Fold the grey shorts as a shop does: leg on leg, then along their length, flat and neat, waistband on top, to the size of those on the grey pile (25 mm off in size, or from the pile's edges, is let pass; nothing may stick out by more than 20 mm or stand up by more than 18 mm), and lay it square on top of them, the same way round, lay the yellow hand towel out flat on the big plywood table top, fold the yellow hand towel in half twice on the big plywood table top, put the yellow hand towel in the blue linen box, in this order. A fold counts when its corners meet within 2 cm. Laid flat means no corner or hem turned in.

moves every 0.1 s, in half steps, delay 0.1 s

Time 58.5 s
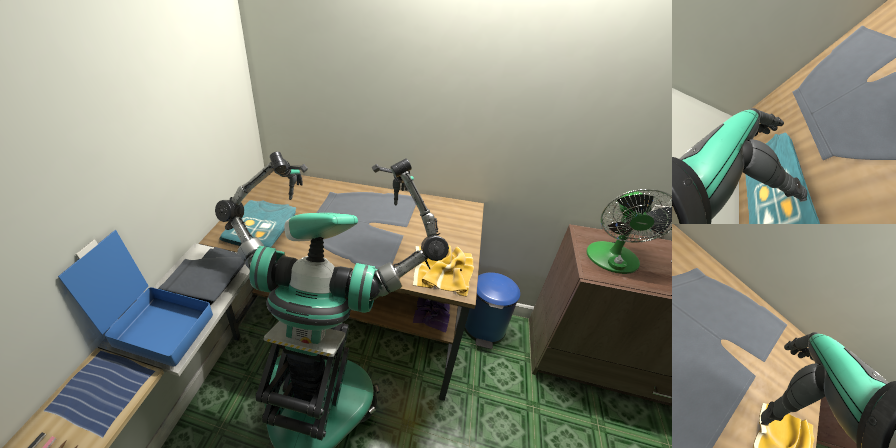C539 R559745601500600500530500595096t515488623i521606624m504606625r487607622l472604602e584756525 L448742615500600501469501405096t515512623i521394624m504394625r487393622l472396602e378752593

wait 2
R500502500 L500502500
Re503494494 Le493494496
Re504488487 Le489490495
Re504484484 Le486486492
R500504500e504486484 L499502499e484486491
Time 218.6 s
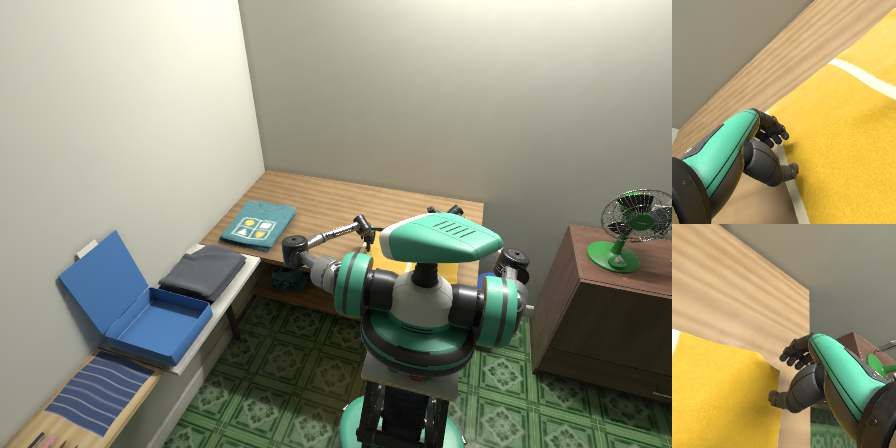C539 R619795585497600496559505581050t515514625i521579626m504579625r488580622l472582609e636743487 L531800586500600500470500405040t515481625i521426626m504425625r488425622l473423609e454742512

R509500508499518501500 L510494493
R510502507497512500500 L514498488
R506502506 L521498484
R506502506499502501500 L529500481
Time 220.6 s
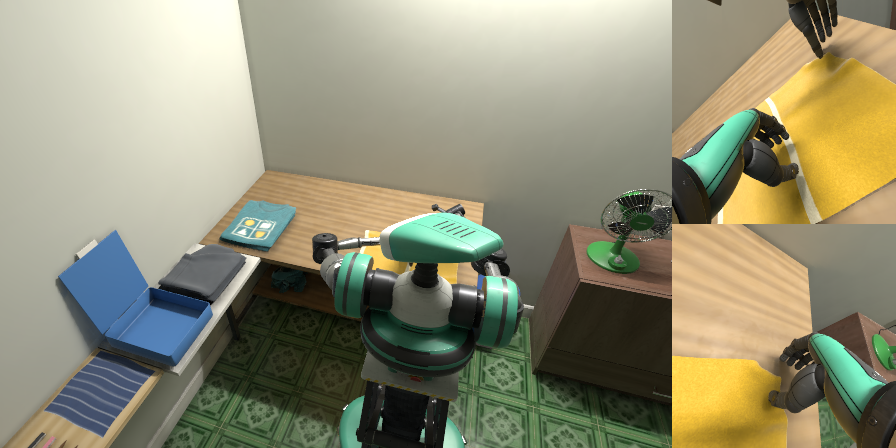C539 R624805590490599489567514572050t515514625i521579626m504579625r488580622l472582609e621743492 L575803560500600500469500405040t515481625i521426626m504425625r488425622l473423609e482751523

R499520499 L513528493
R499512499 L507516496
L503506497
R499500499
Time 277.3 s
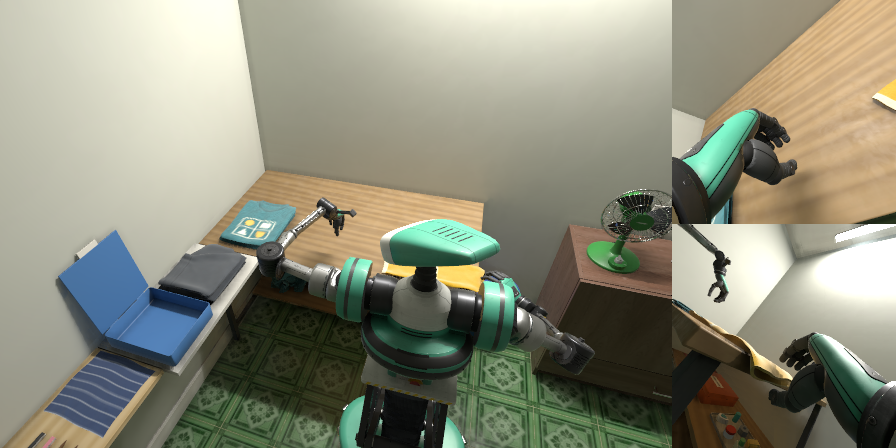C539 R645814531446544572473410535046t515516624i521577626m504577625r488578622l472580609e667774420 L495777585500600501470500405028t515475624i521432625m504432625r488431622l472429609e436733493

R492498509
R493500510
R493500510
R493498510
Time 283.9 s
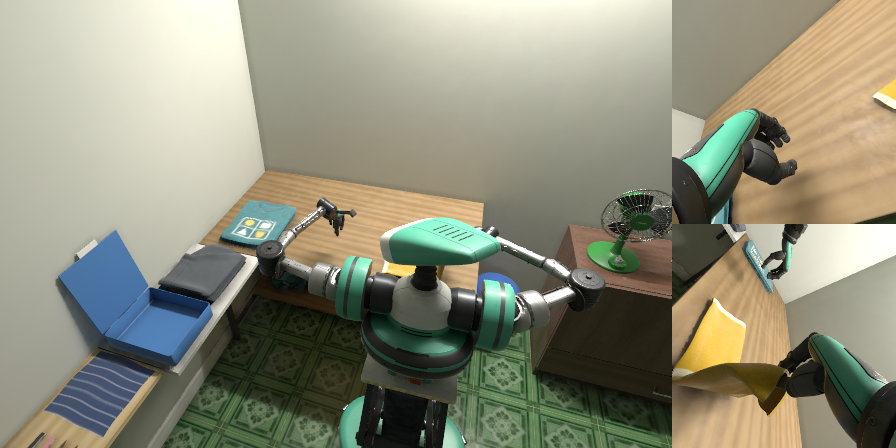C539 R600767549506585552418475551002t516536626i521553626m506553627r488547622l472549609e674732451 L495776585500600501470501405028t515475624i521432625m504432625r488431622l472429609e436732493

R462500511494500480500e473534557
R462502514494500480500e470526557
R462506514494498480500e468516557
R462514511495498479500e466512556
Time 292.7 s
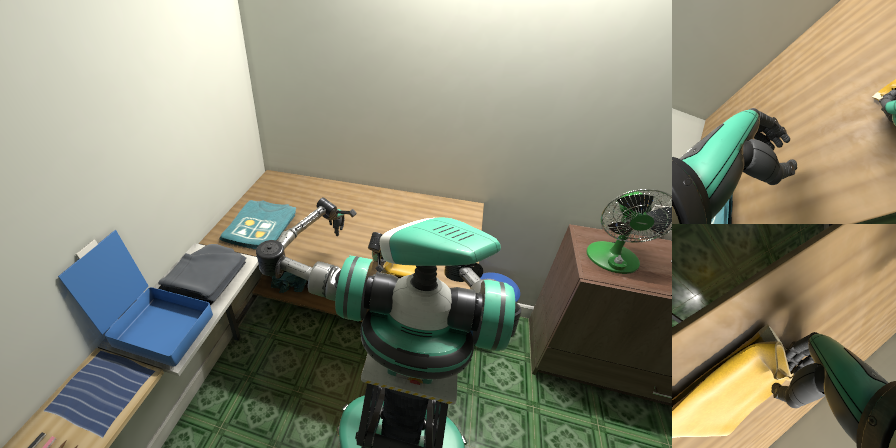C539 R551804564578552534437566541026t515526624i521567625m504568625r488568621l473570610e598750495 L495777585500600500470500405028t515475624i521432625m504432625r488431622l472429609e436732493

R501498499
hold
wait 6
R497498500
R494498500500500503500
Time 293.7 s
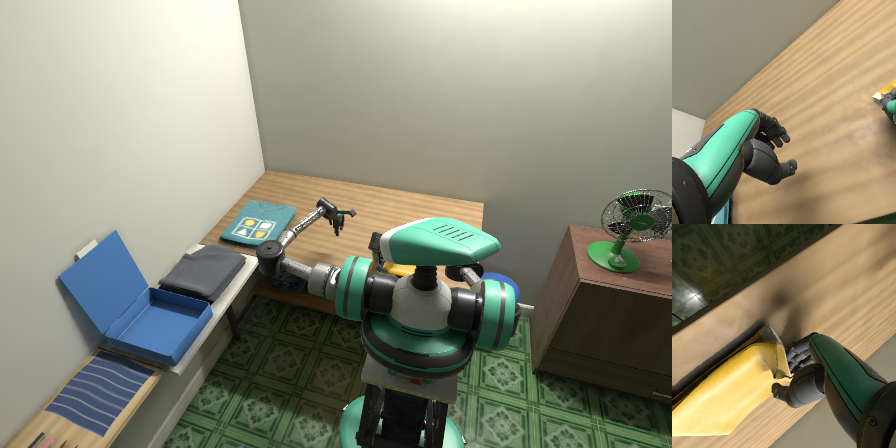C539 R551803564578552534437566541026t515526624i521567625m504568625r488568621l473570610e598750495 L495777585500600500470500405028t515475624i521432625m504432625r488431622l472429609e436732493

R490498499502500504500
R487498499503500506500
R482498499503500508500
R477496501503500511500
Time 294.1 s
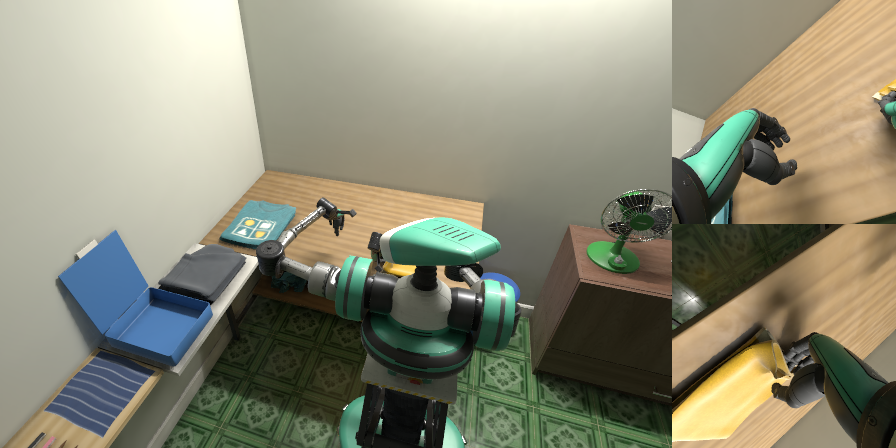C539 R549803564577554535436564542026t515526624i521567625m504568625r488568621l473570610e598750495 L495777585500600500470500405028t515475624i521432625m504432625r488431622l472429609e436732493

R477496501503500511500
R479494499503500511500
R479494499505500510500
R480494501505500510500
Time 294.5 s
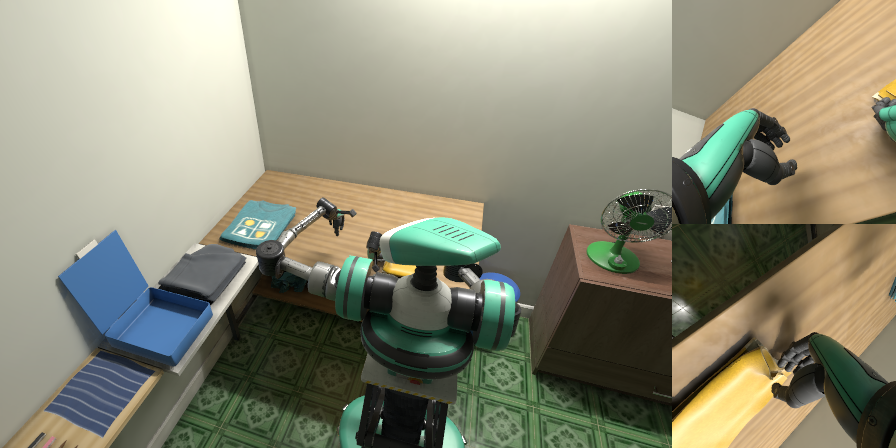C539 R544803564572559536431558543026t515526624i521567625m504568625r488568621l473570610e598750495 L495777585500600500470500405028t515475624i521432625m504432625r488431622l472429609e436732493

R480496501505500510500
R484496502503500508500
R489496500502500507500
R493496499
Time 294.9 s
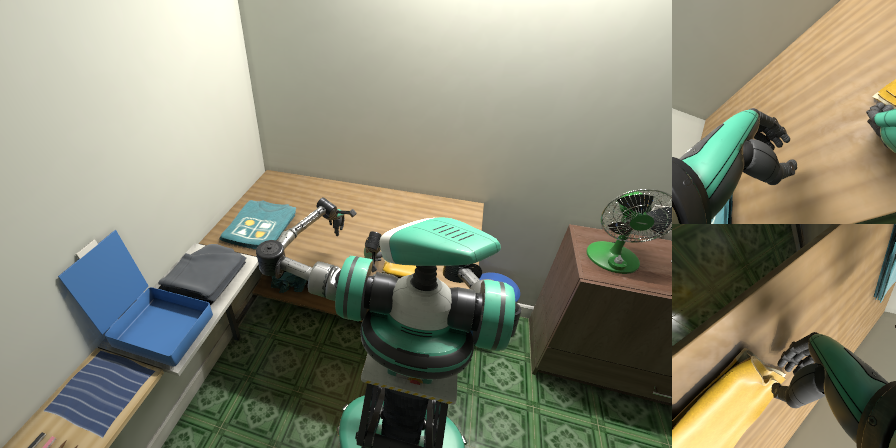C539 R540802564568563537427552544026t515526624i521567625m504568625r488568621l473570610e597751495 L495777585500600500470500405028t515475624i521432625m504432625r488431622l472429609e436732493

R496498499
R497500500501500501500
R500500500
hold
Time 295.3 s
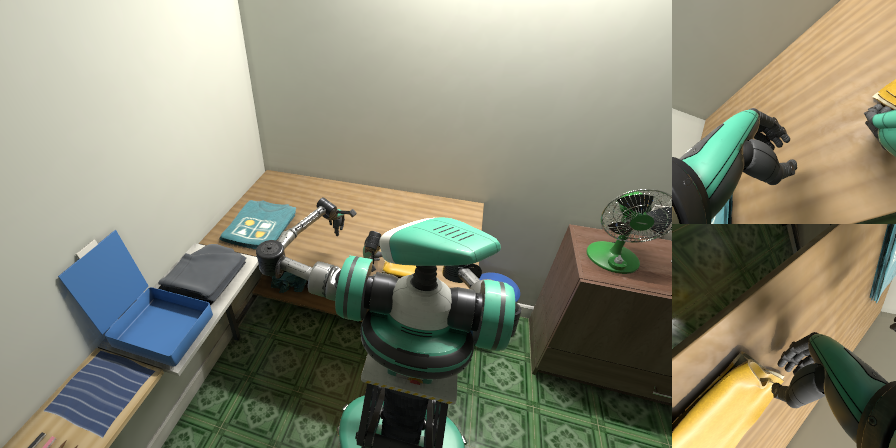C539 R539802564567564538426550545026t515526624i521567625m504568625r488568621l473570610e597751495 L495777585500600500470500405028t515475624i521432625m504432625r488431622l472429609e436732493

hold
hold
R497486500500500503500e497484494 Le501484499
R496474499503500506500
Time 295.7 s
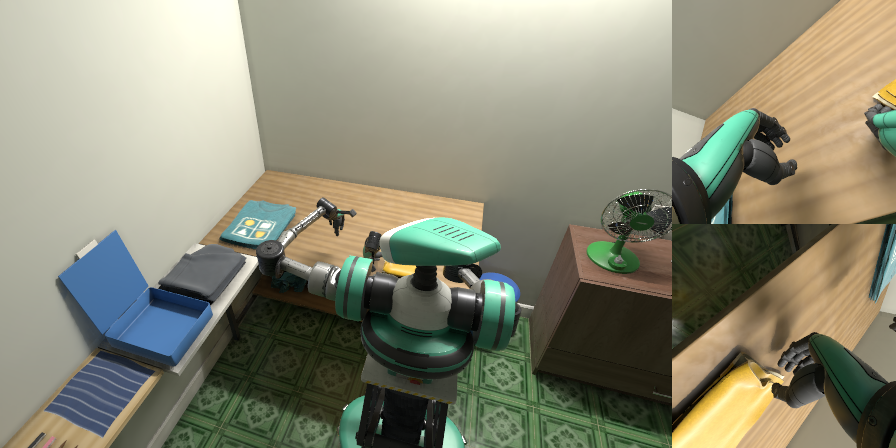C539 R539801564566565538426550545026t515526624i521567625m504568625r488568621l473570610e597750495 L495777585500600500470500405028t515475624i521432625m504432625r488431622l472429609e436731493

R494460497505500510500
R500462494502500513500
R511454500503502517500
R527456498505502521500e565484504
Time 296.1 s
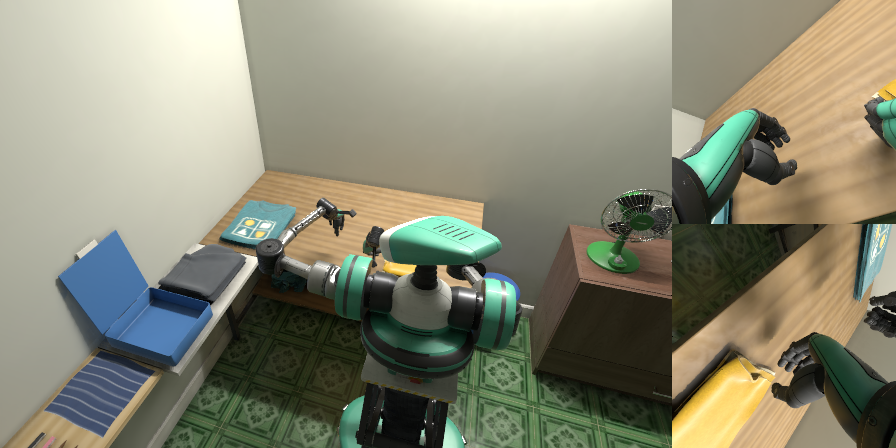C539 R539793564560570539422541546026t515526624i521567625m504568625r488568621l473570610e603747495 L495777585500600500470500405028t515475624i521432625m504432625r488431622l472429609e436730493

R549458492506502522500e590480498
R570462487505502524500e604498486
R583468485505502524500e608518473
R587478484504504525500e607528463
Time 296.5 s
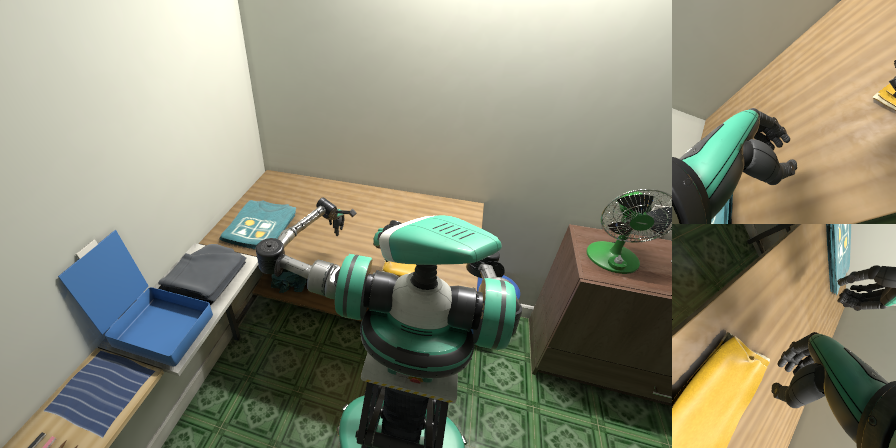C539 R551785562547578542416525549026t515526624i521567625m504568625r488568621l473570610e624747492 L495777585500600501470501405028t515475624i521432625m504432625r488431622l472429609e436729493

R582484486501504523500e591530457
R575492488496502521500e577530454
R566498491491500521500
R562502493484500520500
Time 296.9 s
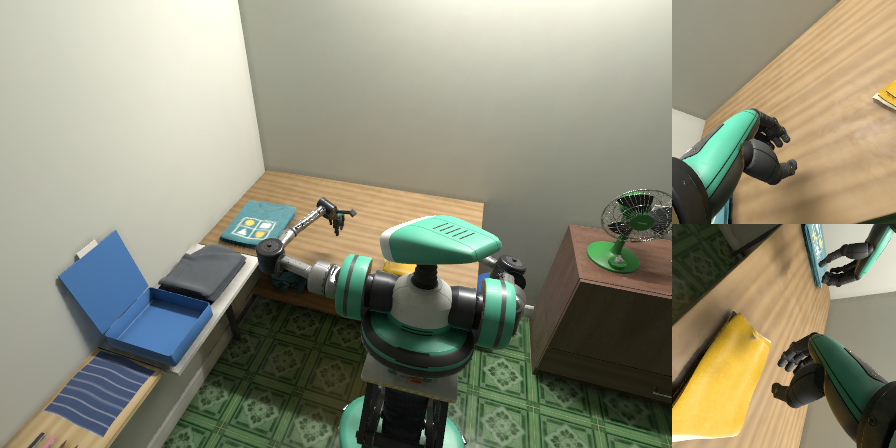C539 R567783560534586539414511549026t515526624i521567625m504568625r488568621l473570610e641752484 L495777585500600500470500405028t515475624i521432625m504432625r488431622l472429609e436730493

R561500494482500519500
R558502494484500520500
R556506493482498522500
R555510494482498522500
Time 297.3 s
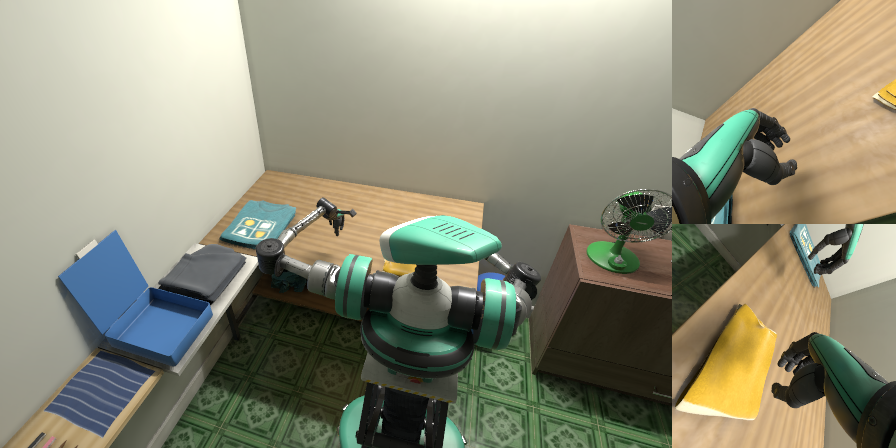C539 R579784558520594528412504547026t515526624i521567625m504568625r488568621l473570610e649755477 L495777585500600500470500405028t515475624i521432625m504432625r488431622l472429609e436730493

R555514494482500519500
R554516496482500519500
R551520496482498522500
R549526497484498520500
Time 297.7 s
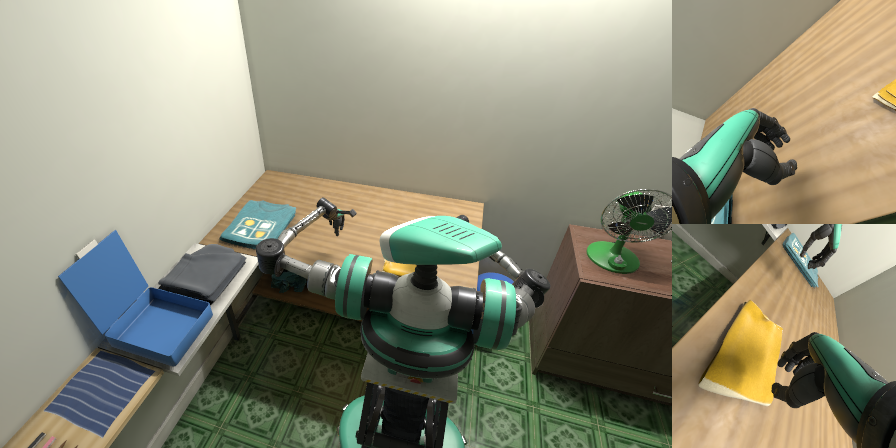C539 R589788557505599515411497546026t515526624i521567625m504568625r488568621l473570610e654757471 L495777585500600500470500405028t515475624i521432625m504432625r488431622l472429609e436730493

R541528497483500517500
R534524499486500515500
R524520498490500510500
R517514500494500506500
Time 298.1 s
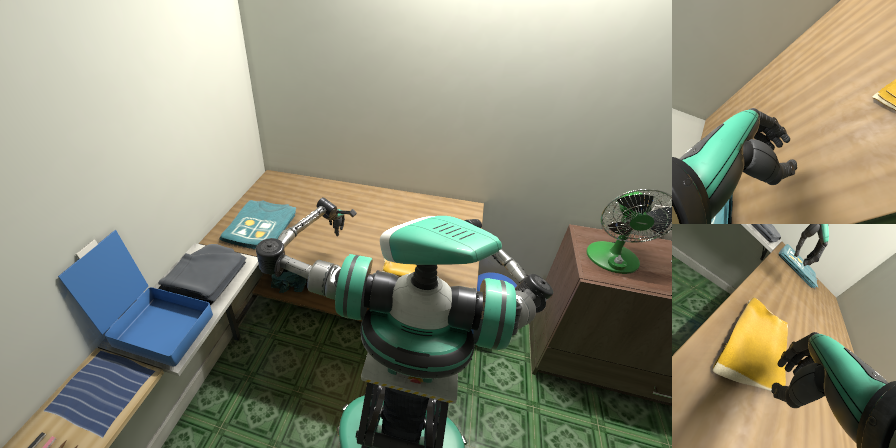C539 R596793556494600505412492547026t515526624i521567625m504568625r488568621l473570610e655760469 L495777585500600500470500405028t515475624i521432625m504432625r488431622l472429609e436730493

R507508498497500503500
R501502499499500501500
hold
hold
R500504500t500497500i500503500m500503500r500503500l500503500
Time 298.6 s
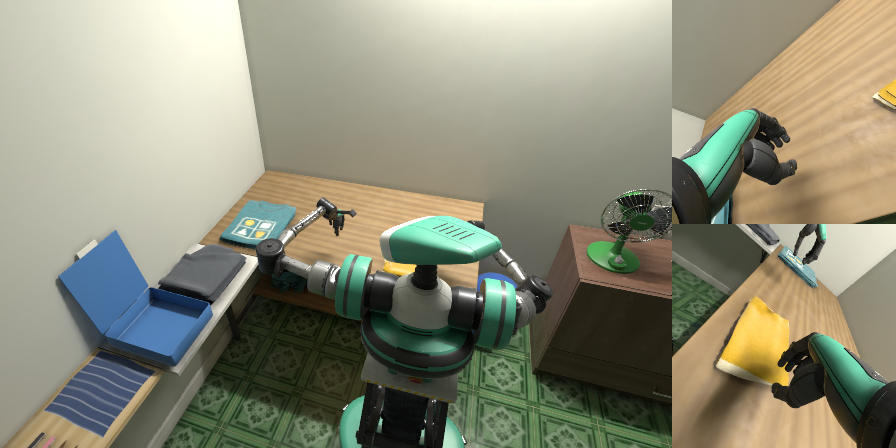C539 R597794556492600504412491547026t515526624i521567625m504568625r488568621l473570610e655760469 L495777585500600500470500405028t515475624i521432625m504432625r488431622l472429609e436730493

R501508501t500495500i500505500m500505500r500505500l500505500
R503512500
R503516500
R504522501
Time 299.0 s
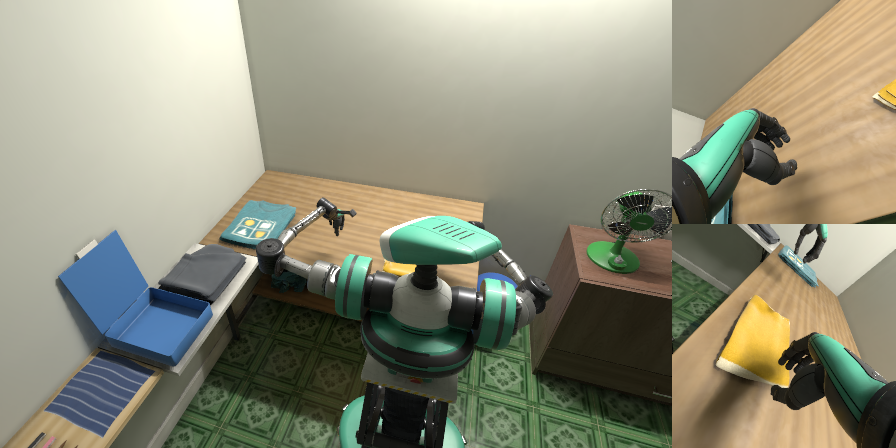C539 R598796556492600504412491547035t515522624i521572625m504572626r488572621l473575610e655761468 L495777585500600500470500405028t515475624i521432625m504432625r488431622l472429609e436730493

R504526501
R504528501
R504526501
R504522501
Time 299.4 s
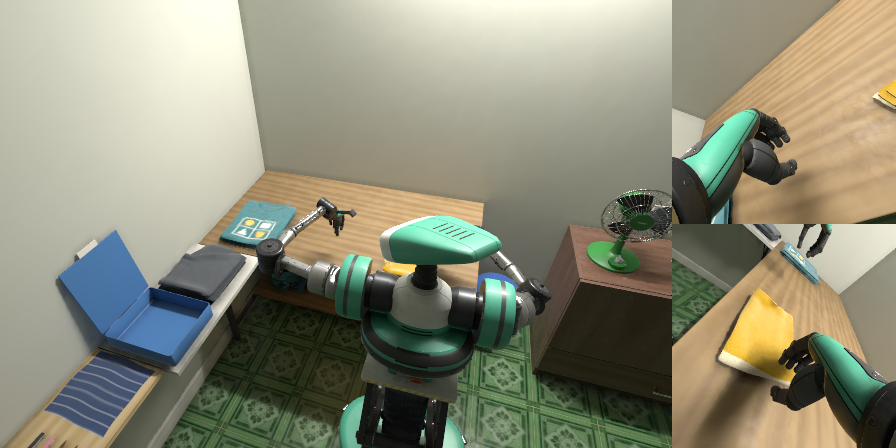C539 R598802557492600504412491547036t515522624i521572625m504573626r488572621l473575610e654763468 L495777585500600500470500405028t515475624i521432625m504432625r488431622l472429609e436730493

R504518501
R503514500
R501510501
hold
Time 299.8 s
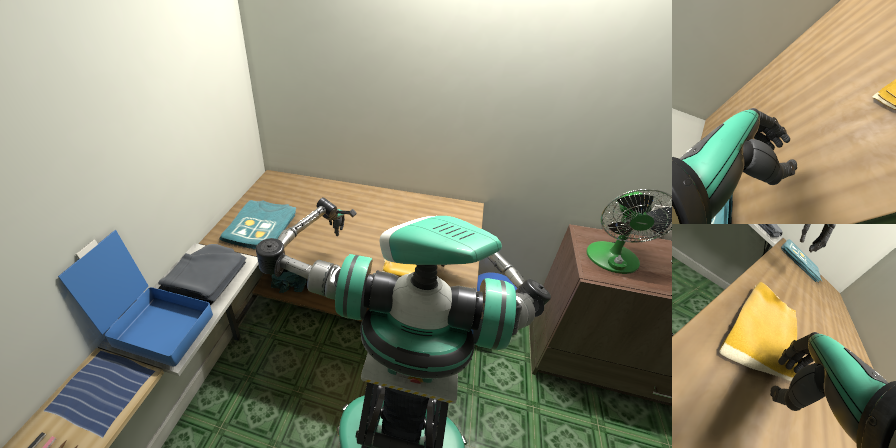C539 R599805557492600504412491547036t515522624i521572625m504573626r488572621l473575610e653764468 L495777585500600500470500405028t515475624i521432625m504432625r488431622l472429609e436730493

hold
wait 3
R499502499
R496504499
R494502500
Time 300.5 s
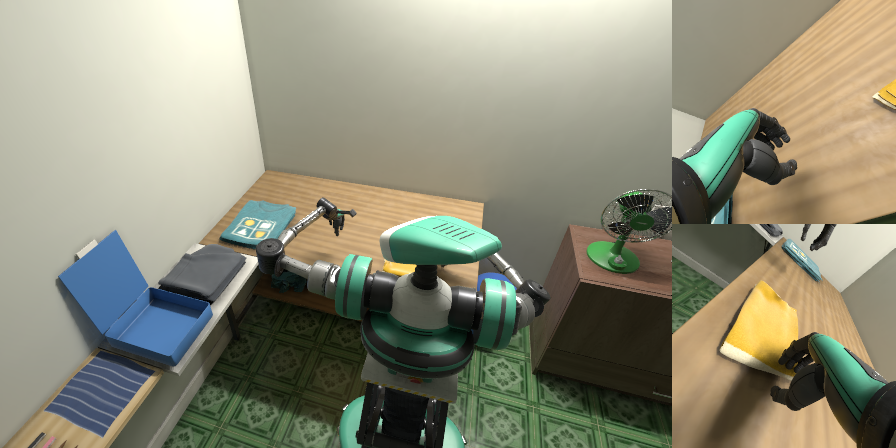C539 R599806557492600504412491547036t515522624i521572625m504573626r488573621l473575610e653764468 L495777585500600500470500405028t515475624i521432625m504432625r488431622l472429609e436730493

R496500502
R496500502
R494500500
R493500502
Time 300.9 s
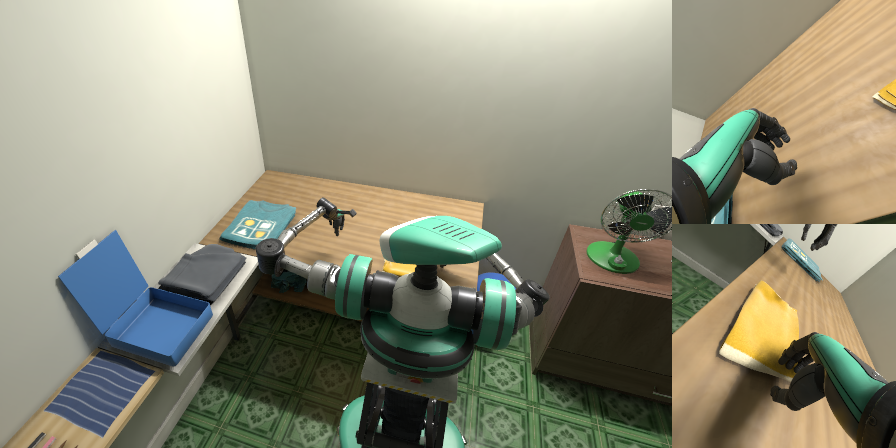C539 R598806557492600504412491547036t515522624i521572625m504573626r488572621l473575610e653764468 L495777585500600500470500405028t515475624i521432625m504432625r488431622l472429609e436730493

R494500503
R494500503
R496500502
R496500502
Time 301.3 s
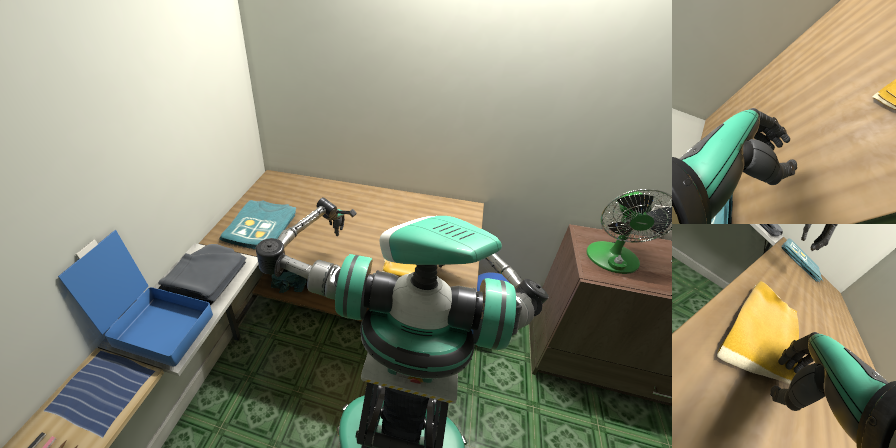C539 R597807558492600504412491547036t515522624i521572625m504573625r488572621l473575610e652764469 L495777585500600500470500405028t515475624i521432625m504432625r488431622l472429609e436730493

R494500503
hold
hold
hold
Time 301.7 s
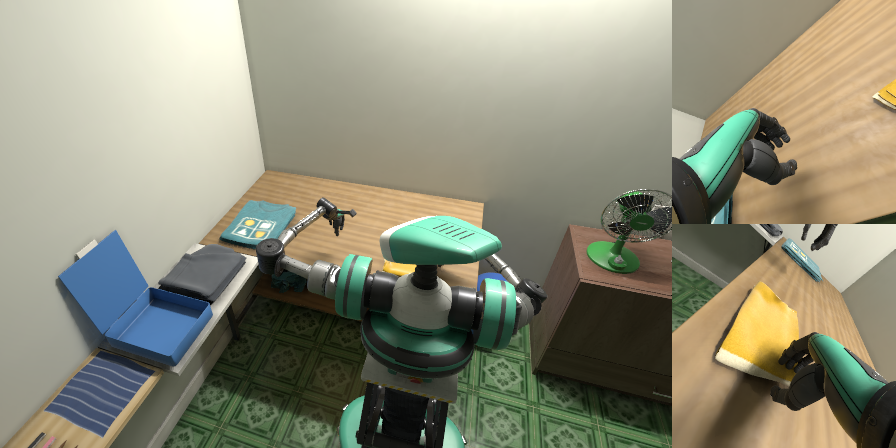C539 R596807558492600504412491547036t515522624i521572625m504573625r488572621l473575610e651764469 L495777585500600500470500405028t515475624i521432625m504432625r488431622l472429609e436730493

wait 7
R500502500
hold
hold
hold
hold
R497500500
R494500500
R494500500
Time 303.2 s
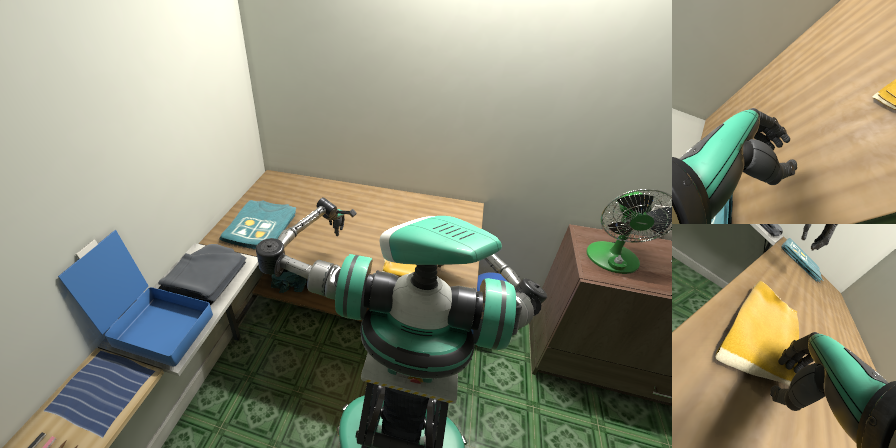C539 R596807558492600504412491547036t515522624i521572625m504572625r488572621l473575610e651765469 L495777585500600500470500405028t515475624i521432625m504432625r488431622l472429609e436730493

R494498500
R496498502
R494500503
R494500503
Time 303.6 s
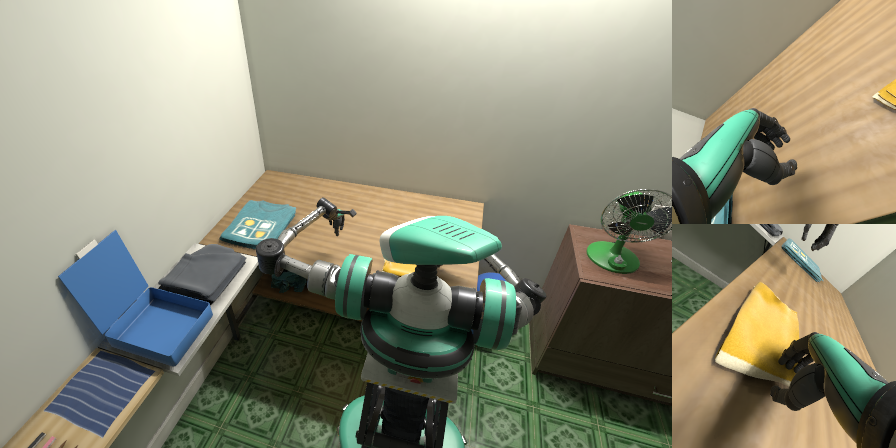C539 R595807559492600504412491547036t515522624i521572625m504572625r488572621l473575610e651765470 L495777585500600500470500405028t515475624i521432625m504432625r488431622l472429609e436730493

R494500500
R494500500
R496500502
hold
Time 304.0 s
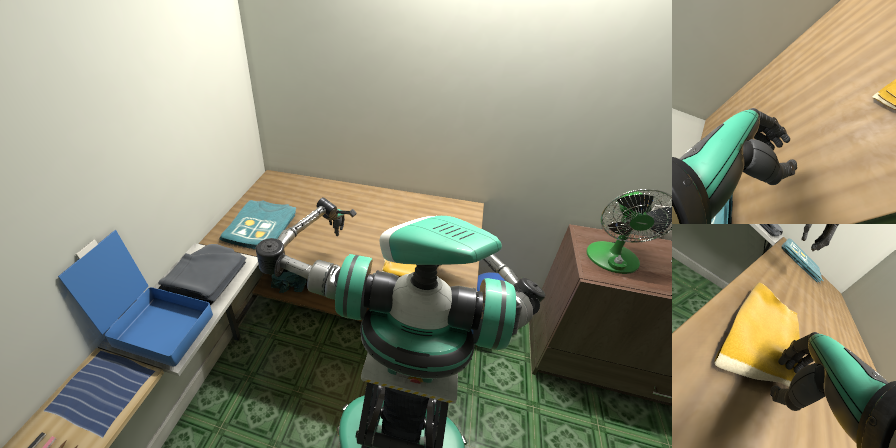C539 R593807559492600504412491547036t515522624i521572625m504572625r488572621l473575610e650765470 L495777585500600500470500405028t515475624i521432625m504432625r488431622l472429609e436730493

hold
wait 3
R499498499499500499500
R499498499498500496500
R499496501496500493500
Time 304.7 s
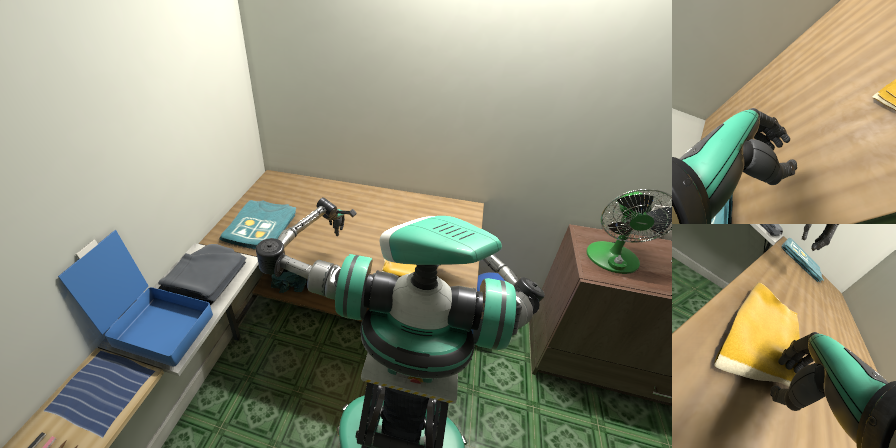C539 R593807559494600503412493547036t515522624i521572625m504572625r488572621l473575610e650764471 L495777585500600500470500405028t515475624i521432625m504432625r488431622l472429609e436730493

R497494503495502490500
R494492503494502489500
R492494500491502486500
R492494503491502486500
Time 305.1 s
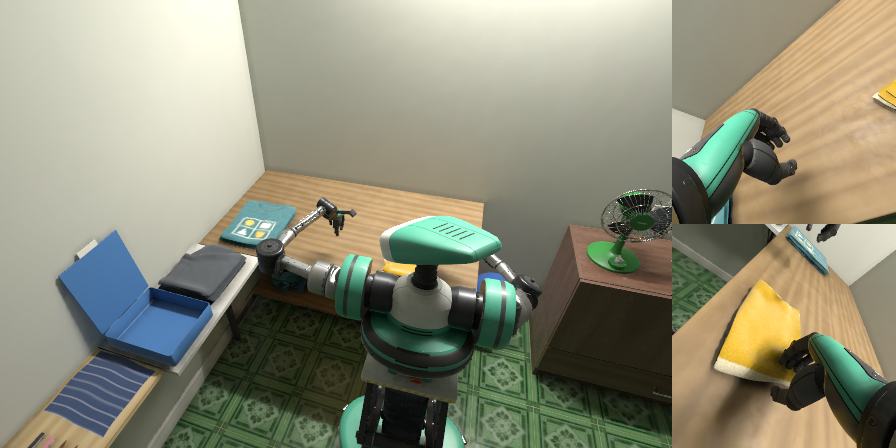C539 R593806559502600499412503548036t515522624i521572625m504572625r488572621l473575610e648761474 L495777585500600500470500405028t515475624i521432625m504432625r488431622l472429609e436730493

R492496503493502485500
R490496505494504489500
R489496503496504493500
R485496505498502496500
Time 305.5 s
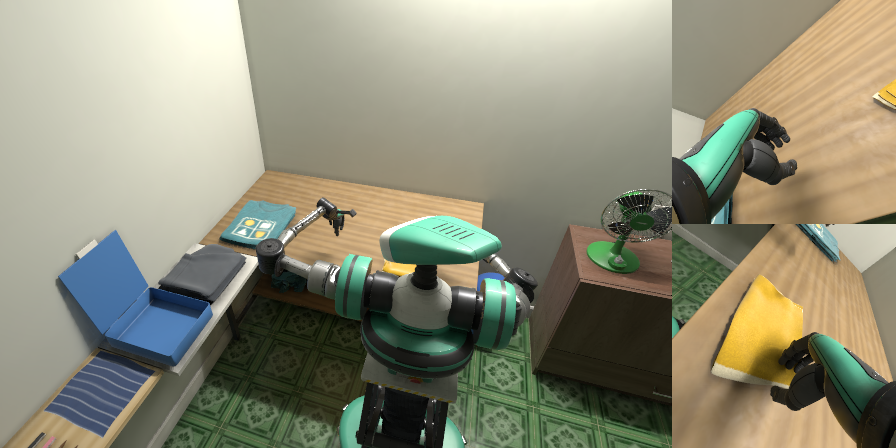C539 R591805560510599494414512550036t515522624i521572625m504572625r488573621l473575610e645759478 L495777585500600500470500405028t515475624i521432625m504432625r488431622l472429609e436730493

R479498508500502497500
R473498511499504499500
R471498511499504499500
R468498511
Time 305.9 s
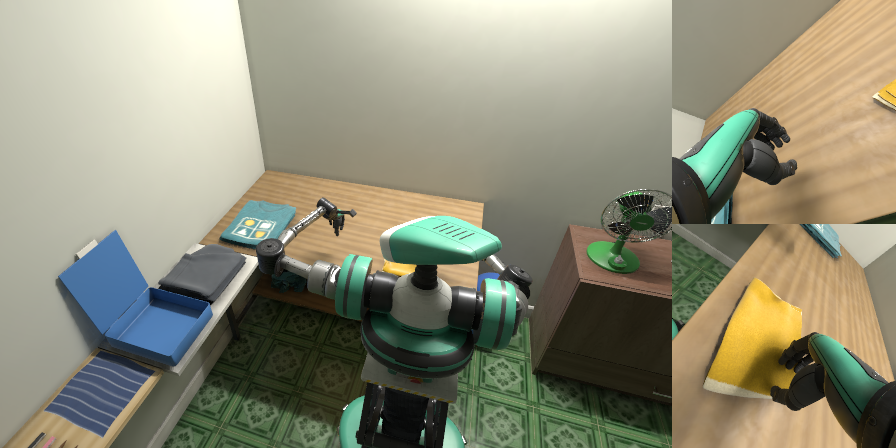C539 R586805562512599492415514551036t515522624i521572625m504572625r488573621l473575610e641758481 L495777585500600500470500405028t515475624i521432625m504432625r488431622l472429609e436730493

R468500511500502497500
R468500511500504497500
R469498509
R472498509
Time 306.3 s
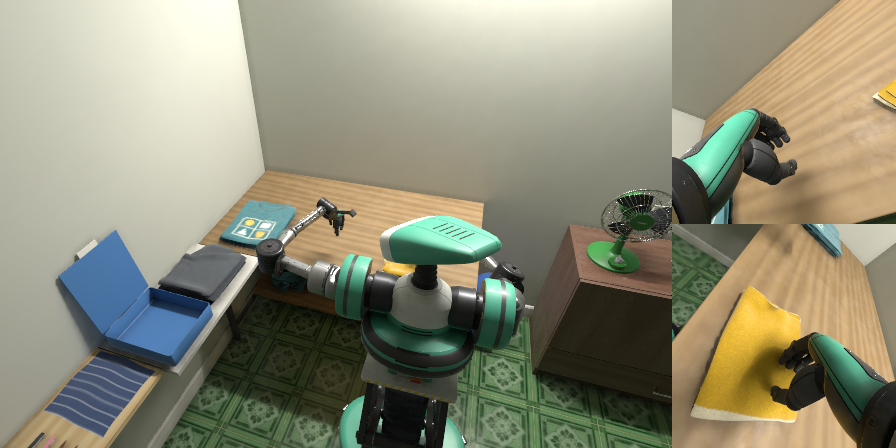C539 R580805564513599492417515553036t515522624i521572625m504572625r488573621l473575610e637757484 L495777585500600500470500405028t515475624i521432625m504432625r488431622l472429609e436730493

R472500509500500500500
R475500509
R475498509
R473498511
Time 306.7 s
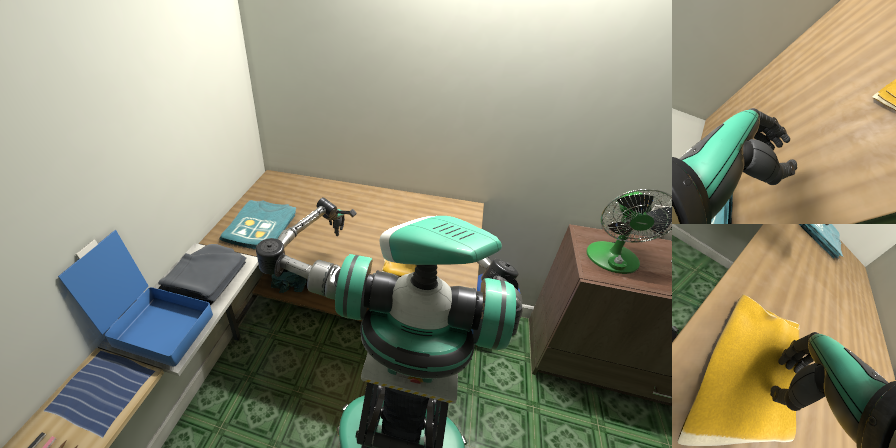C539 R573805566513599492417516553036t515522624i521572625m504572625r488573621l473575610e631756487 L495777585500600500470500405028t515475624i521432625m504432625r488431622l472429609e436730493

R473500511
R472500509
R475500509
R479498508
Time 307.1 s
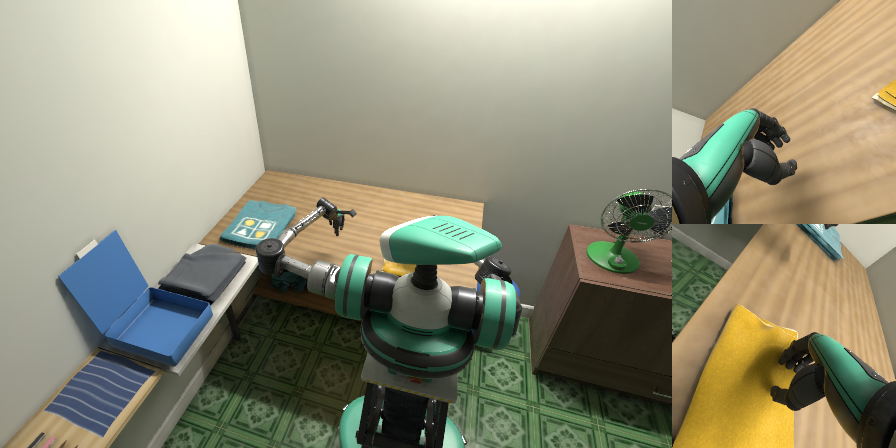C539 R567805568513599491417516553036t515522624i521572625m504572625r488573621l473575610e626756489 L495777585500600500470500405028t515475624i521432625m504432625r488431622l472429609e436730493

R480498506
R486500506
R489500503
hold
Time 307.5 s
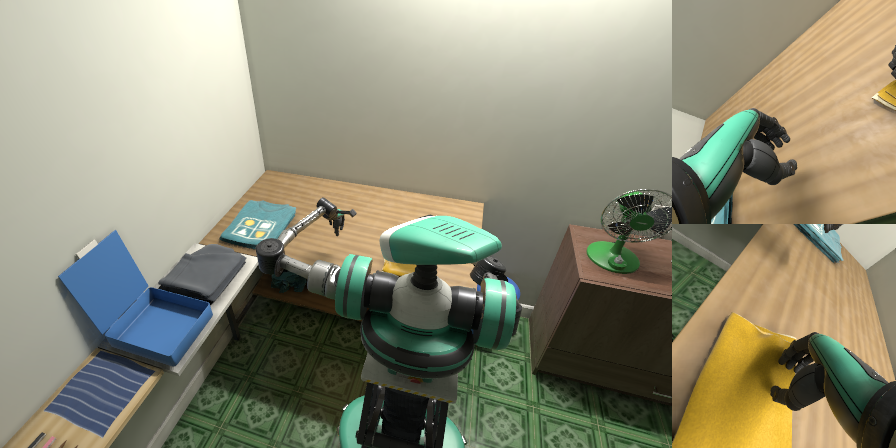C539 R564805569513599492417516553036t515522624i521572625m504572625r488573621l473575610e622755490 L495777585500600500470500405028t515475624i521432625m504432625r488431622l472429609e436730493

hold
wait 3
R500502500
R500504503
R500504503500502500500
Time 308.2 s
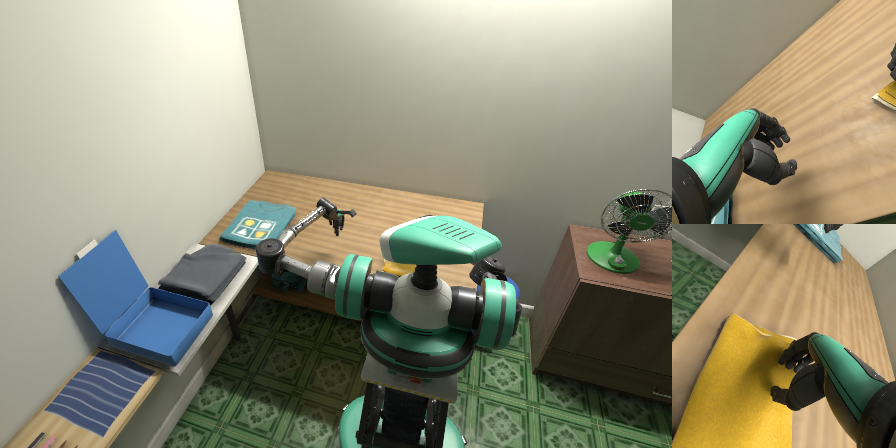C539 R564805569513599492417516553036t515522624i521572625m504572625r488573621l473575610e622755490 L495777585500600500470500405028t515475624i521432625m504432625r488431622l472429609e436730493

R499502501
R496502502
R494500503
R494500503
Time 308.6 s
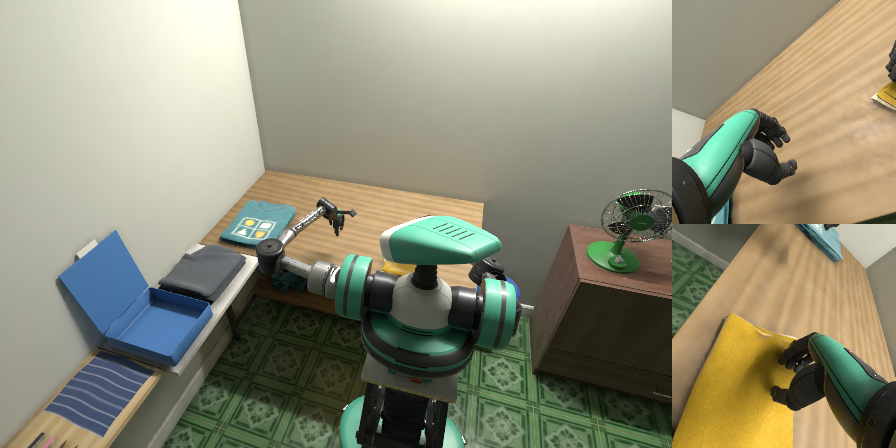C539 R563806570513599492417516554036t515522624i521572625m504572625r488572621l473575610e621755491 L495777585500600500470500405028t515475624i521432625m504432625r488431622l472429609e436730493

R494500503
R494500503
R493498504
R494498503
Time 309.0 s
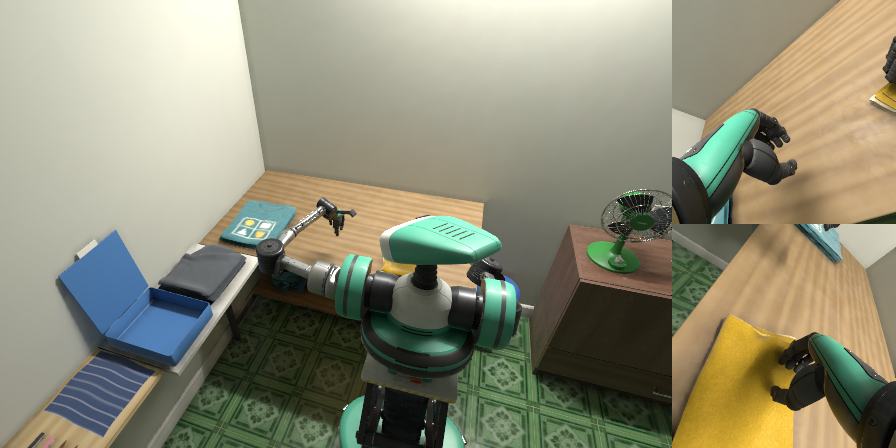C539 R562806570513599492417516554035t515522624i521572625m504572625r488572621l473575610e620755491 L495777585500600500470500405028t515475624i521432625m504432625r488431622l472429609e436730493

R494500503
R494500503
R494500503
hold
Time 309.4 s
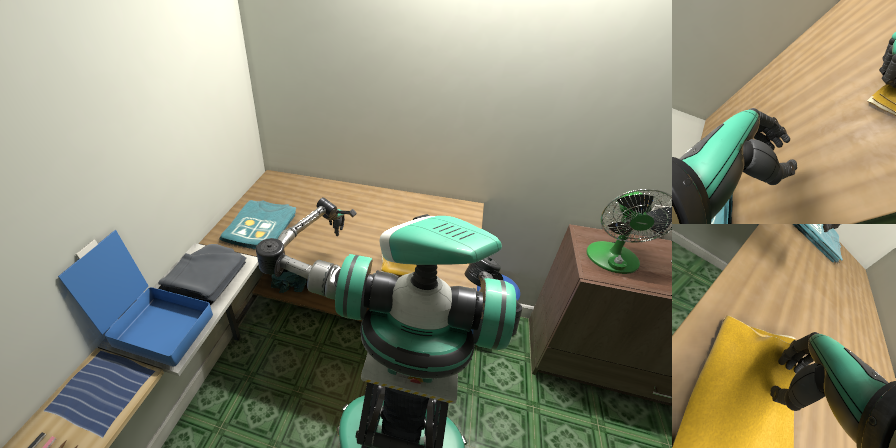C539 R561806571513599492417515554035t515522624i521572625m504572625r488573621l473575610e618754492 L495777585500600500470500405028t515475624i521432625m504432625r488431622l472429609e436730493

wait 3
Ri500501501
Rm499501500
hold
Ri500501500
hold
R500498500 L501500499500502500500
R500496500m501500500 L504500498501506499500
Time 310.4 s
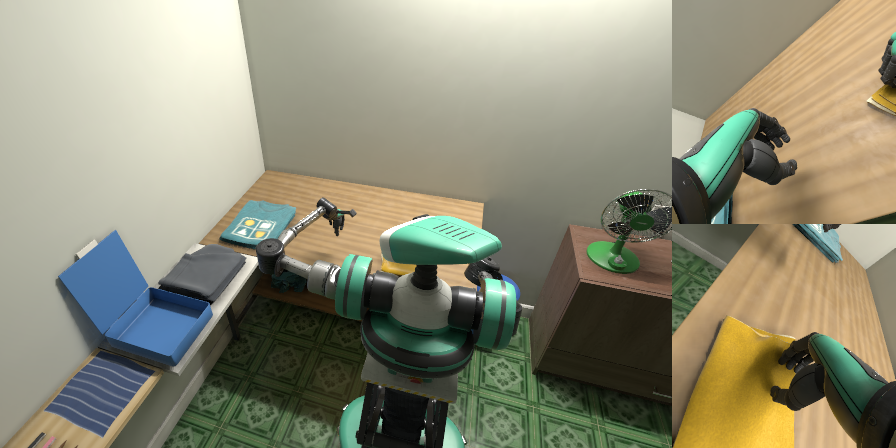C539 R561806571513599492417515554036t515521624i521572626m503573625r488573621l473575610e618754492 L495777585500600501469500405028t515475624i521432625m504432625r488431622l472429609e436730493

R500492500 L506500497503512497500
R500490500 L508500494503516497500
R501488499 L511500491504518496500
R501486499i500500499 L514500491504522496500
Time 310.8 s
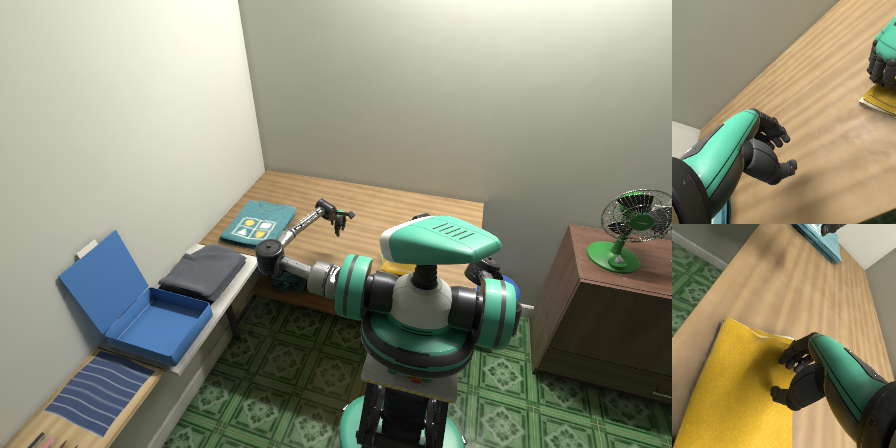C539 R561804571513599492417516554036t515521624i521573626m504573625r488573621l473575610e618753492 L497777584502600503459503409028t515475624i521432625m504432625r488431622l472429609e435730492

R503486500 L514502491506524497500
R504486498 L515502490507524496500
R506486497 L517504488506524494500
R506486497 L517506488506524494500
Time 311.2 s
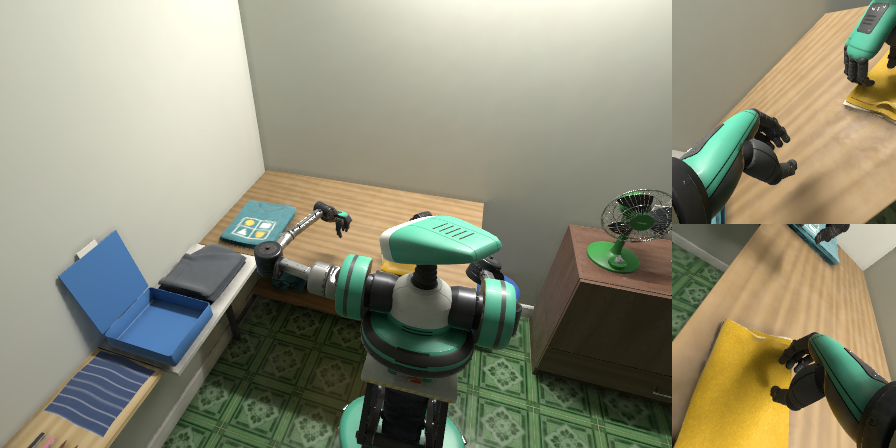C539 R562801571513599492417516554036t515521624i521573625m504573625r488573621l473575610e620753492 L500778582506600506444508418028t515475624i521432625m504432625r488431622l472429609e434730490

R504486498 L517506488504524496500
R504486498 L518506487504524496500
R506486497 L519506488506524494500
R508486497 L519506485506524494500
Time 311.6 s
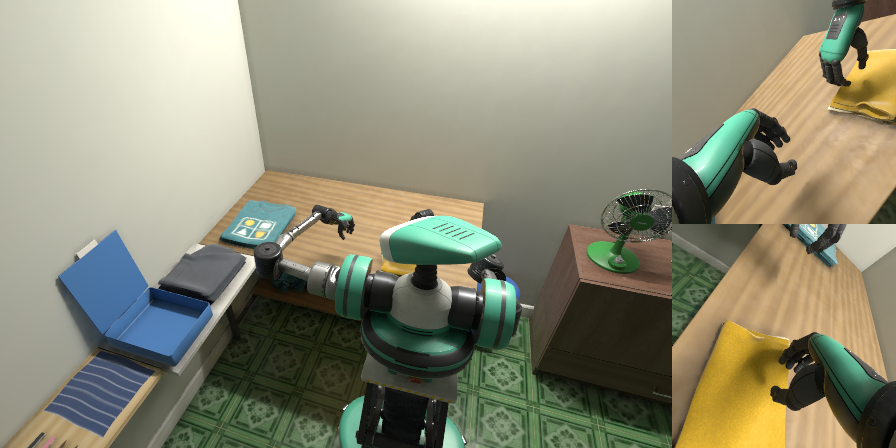C539 R563799571513599492417515554036t515521624i521573625m504573625r488573621l473575610e621752492 L504779580510599508432513428028t515475624i521432625m504432625r488431622l472429609e434731490

R508486497 L519506485506524497500
R508484497 L519506485504524496500
R510484495500500503500 L522508485505522491500
R514486494502500504500 L522510482505520486500
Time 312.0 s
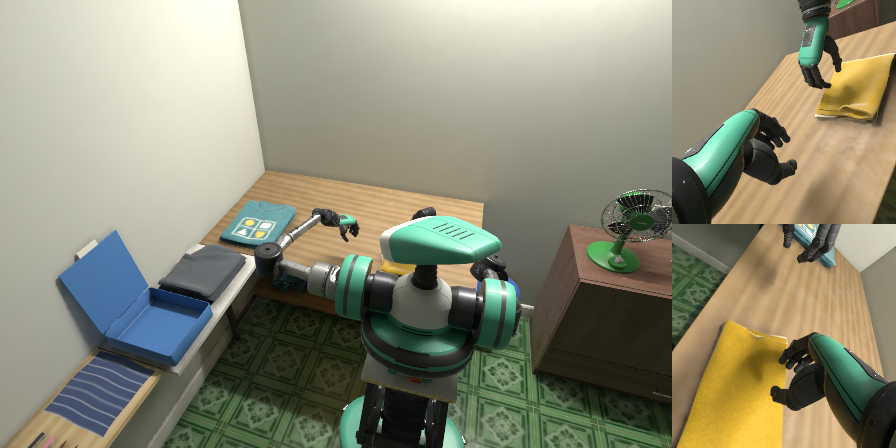C539 R565795570512599492417515554036t515521624i521573625m504573625r488573621l473575610e623751491 L509781577516598510420519443028t515475624i521432625m504432625r488431622l472429609e434731490

R520486491503500506500 L522512480505518483500
R524486489504500504500 L523514478505518483500
R528486488503500506500 L526514478507518484500
R531486485503500506500 L528516477507518484500
